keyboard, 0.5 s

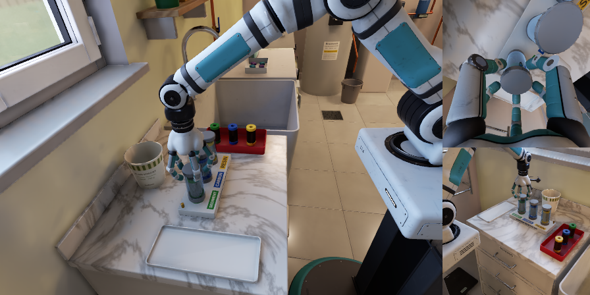R -129 493 575, 0 100 0, 86 0 -52, 65, tips 0 -41 147, 39 -12 147, 24 33 147, -24 33 147, -39 -12 146. Base. Camera 650, -5 59 81, 100 8 0

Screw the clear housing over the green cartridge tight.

> e6 x26 thumb 0 9 0 index -7 2 0 middle -5 -7 0 ring 4 -7 0 little 8 2 1
